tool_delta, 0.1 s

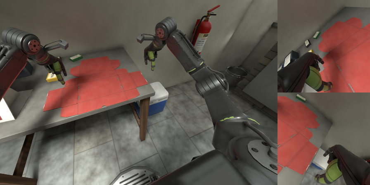R 61 329 539, 4 99 -11, -37 11 92, 45, tips 15 5 124, 15 87 125, 6 43 74, -10 40 66, -22 39 60. L -381 332 427, 4 99 -10, 37 -11 -92, 45, tips 16 -5 124, 15 -87 125, 6 -43 75, -10 -40 66, -22 -39 60. Base. Camera 424, 0 72 70, 100 0 0

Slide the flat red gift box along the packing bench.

R517522510502501500475t500521499i501479499m500500497r500500497l501500497 L480492509499501500475t500479499i501521499m500500497r500500497l501500497 B500500500
